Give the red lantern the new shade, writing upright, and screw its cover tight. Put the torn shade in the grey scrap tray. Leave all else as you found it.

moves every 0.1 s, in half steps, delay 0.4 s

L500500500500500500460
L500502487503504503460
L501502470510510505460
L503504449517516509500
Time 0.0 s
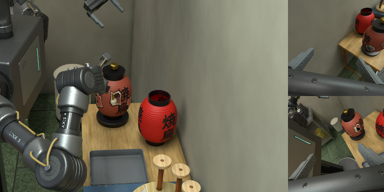C533 R467692571485554583593537493110e462693465 L481700716572554456433537436110e369679747

L505506434522522512500
L506508425525526513500
L506506425526526515461
L505506434523524514500
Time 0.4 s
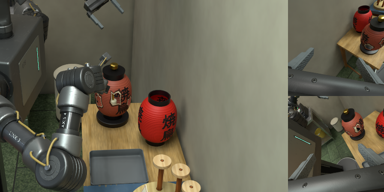C533 R467692571485554583593537493110e463693465 L481701712568558455429538441110e371677747

L502506447518520511500e605506516
L501504456516518510500e606516511
L501502462513514509500e595506502
L501502468511512507500e559480494
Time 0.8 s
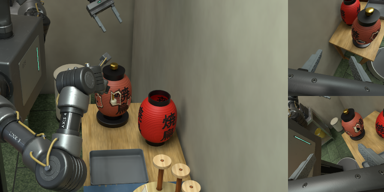C533 R467692571485554583593537493110e463693465 L483702697554572456416539461063e387671752

L502500472510510505500
L501500475509510503500
L501500475509510503500
L501500475507510504500
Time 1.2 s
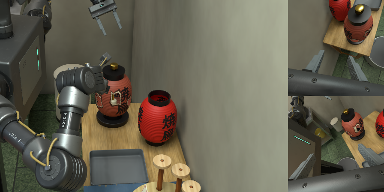C533 R467692571485554583593537493110e462693465 L483703688543580459410536476060e409673754

L503502463512512507500e512402463
L505502448518520511500
L505504434523524514500
L505504427526526515500
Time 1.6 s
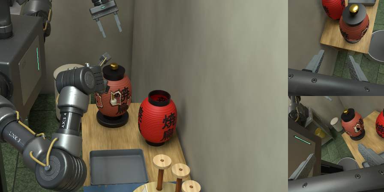C533 R467692571485554583593537493110e463693465 L483704683538584462407535485060e412661751

L505504427526526515500e581400402
L504504430525526513500e583424403
L505506429523528514500e590444403
L506506425524528516500e597460401
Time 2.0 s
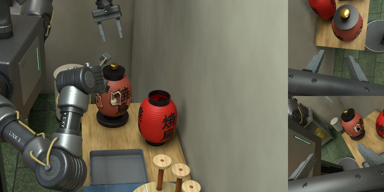C533 R467692571485554583593537493110e463693465 L484704672526592470404528502060e418637739

L506508425523524514500e598478405
L505510429521522512500e602506423
L505510440517518509500e610540449
L503510455512514507500e616572470
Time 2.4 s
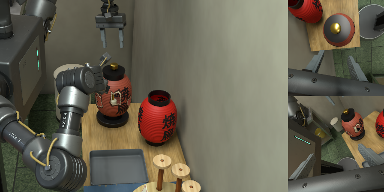C533 R467692571485554583593537493110e463693465 L485706655509599487405512528060e442617713

L502506474507536502500e586568488
L501502491502576501500e543538497
L499500498500606500500e511510501
L498498499500614500500
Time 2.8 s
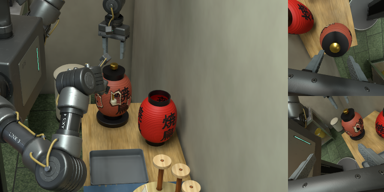C533 R467692570485554583593537493110e463693465 L486707643501600498409502540060e458619702

L498500499500588500500e498500501
L502500499500542500500
hold
hold
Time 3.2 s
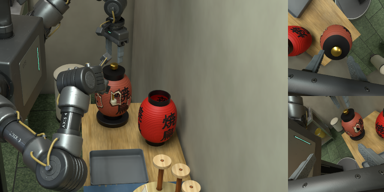C533 R467692571485554583593537493110e463693465 L487708641500600500445500583060e470628700

hold
hold
L498502501
L500516500
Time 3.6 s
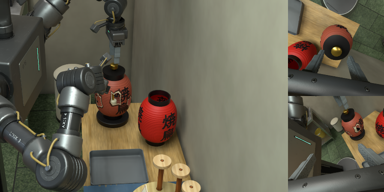C533 R467692571485554583593537493110e463693465 L487708641500600500471500596060e470628700

L500530500
L499540502
L499542502
L498536501
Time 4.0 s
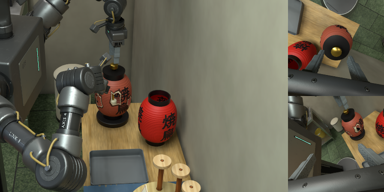C533 R467692571485554583593537493110e463693465 L487709641500600500471500596060e470629700

L498526501500500500460
L500516500500500500460
L500508500500500500460
L500502500500500500460
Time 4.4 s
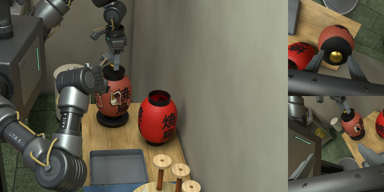C533 R467692571485554583593537493110e463693465 L486717641500600500470500596060e473632700

L500500500500500500460
hold
hold
hold
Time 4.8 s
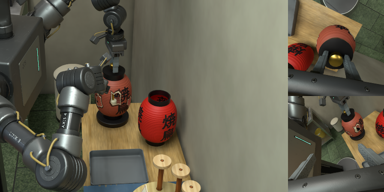C533 R467692571485554583593537493110e463693465 L486720641500600500471500596033e475634700

hold
L500502500500498500500
L500504500500494500500e507508502
L500506500500486500500
L500506500500472500500
L500506500500448500500
L500506500500426500500e502504501
L500506500500406500500
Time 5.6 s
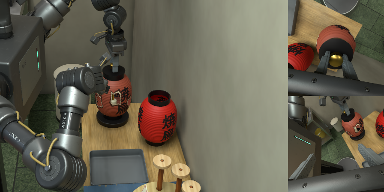C533 R467692571485554583593537493110e463693465 L486720641500600500467500594031e475634700

L500504500500392500500e502504501
L500504500500386500500
L500502500500384500500e501502502
L498502501500384500500
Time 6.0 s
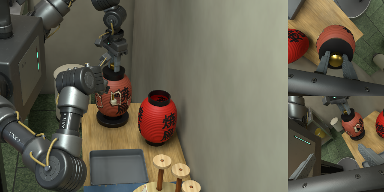C533 R467692571485554583593537493110e463693465 L486720641500600500427500568031e475634700

L498502501500386500500e502502501
L498502501500384500500
L498502501500384500500e501502502
L498502501500384500500
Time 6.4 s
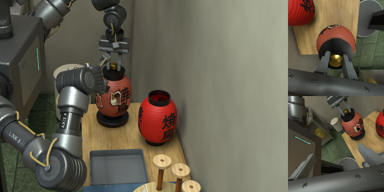C533 R467692571485554583593537493110e463693465 L486720641500600500400500504031e475634700

L498502501500384500500e501502502
L498502501500386500500
L498502501500386500500e502502501
L498502501500386500500
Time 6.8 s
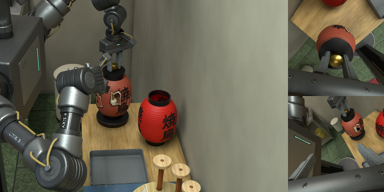C533 R467692571485554583593537493110e463693465 L487720641500600500430500429031e475634700

L498502501500384500500e502502499
L498502501500384500500
L498502501500386500500e502502499
L498502501500386500500
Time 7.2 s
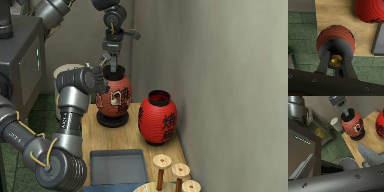C533 R467692571485554583593537493110e463693465 L487720641500600500504500400031e475634700

L498502501500386500500e502502499
L498502501500386500500
L498502501500384500500e502502499
L498502501500384500500
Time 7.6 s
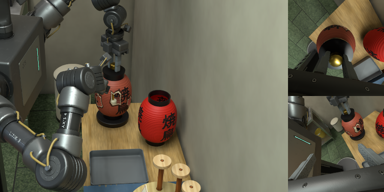C533 R467692571485554583593537493110e463693465 L487720641500600500576500435031e475634700

L498502501500386500500e502502499
L500502500500386500500
L500502500500394500500e502504501
L500502500500430500500
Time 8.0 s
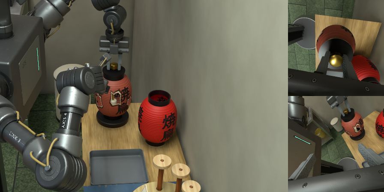C533 R467692571485554583593537493110e463693465 L486720641500600500599500512031e475634700

L500502500500472500500
hold
hold
L500500500500498500510
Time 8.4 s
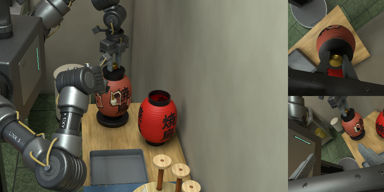C533 R467692571485554583593537493110e462693465 L486719641500600500564500577031e475633700

L500498500500504500500
L500498500500540500500
L500498500500582500500e499500502
L498500501500606500500
L498500501500610500500e502502501
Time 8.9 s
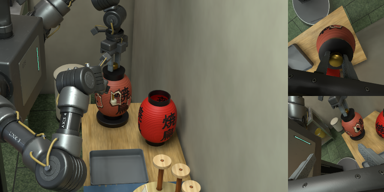C533 R467692571485554583593537493110e463693465 L486719641500600500559500581031e475634700

L500500500500610500500
L500500500500610500500e502502499
L500500500500610500500
L500500500500612500500e500502500
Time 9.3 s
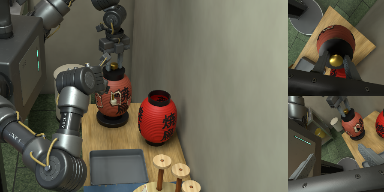C533 R467692571485554583593537493110e463693465 L486719641500600500590500544041e474633700

L500500500499610498500
L500500500500610500500e502502499
L500498500500610500500
L500500500500610500500e502502499
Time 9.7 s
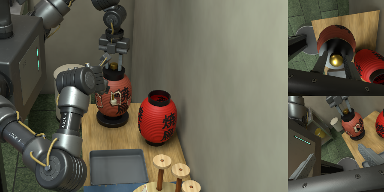C533 R467692571485554583593537493110e462693465 L486719641500600500594500467041e474634700

L500500500499610498500
L500500500500610500500e502502499
L500500500500612500500
L500500500500612500500e502502499
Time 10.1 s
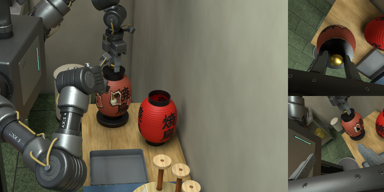C533 R467692571485554583593537493110e463693465 L486719641500600500533500406041e474634700

L500500500499610498500
L500500500500608500500e501502502
L498500501500610500500
L500500500500612500500e502502499
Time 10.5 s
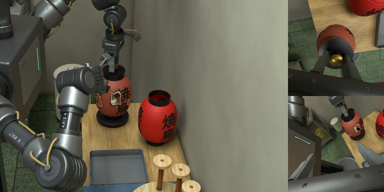C533 R467692571485554583593537493110e463693465 L486719641500600500455500411041e475634700

L500498500500612500500
L500500500500610500500e502502501
L500500500500610500500
L500500500500610500500e502504501
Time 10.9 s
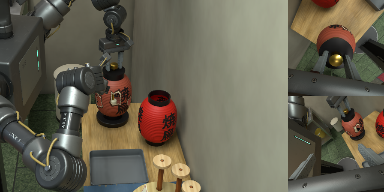C533 R467692571485554583593537493110e463693465 L486719641500600500409500459041e474634700

L500498500500610500500
L500500500500602500460e501502502
L500500500500564500500
L498500501500514500500
